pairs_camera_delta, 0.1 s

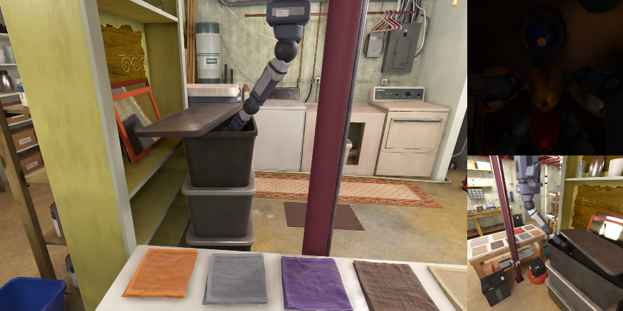R -43 98 1684, 0 94 35, 100 -1 4, 50, tips 0 -33 146, 33 1 147, 0 33 147, -34 0 146. Base. Camera 677, 0 -94 -35

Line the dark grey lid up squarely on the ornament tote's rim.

position x=+4 y=-13 z=-6 rotation rx=+0.9 ry=-0.3 rz=+0.8 grip=-1 thumb thumb_x=+0 thumb_y=+0 thumb_z=+0 index index_x=+1 index_y=+0 index_z=+0 middle middle_x=+0 middle_y=+0 middle_z=+0 ring ring_x=+0 ring_y=+0 ring_z=+0 | base forward=+0 left=+0 turn_left=+0.0
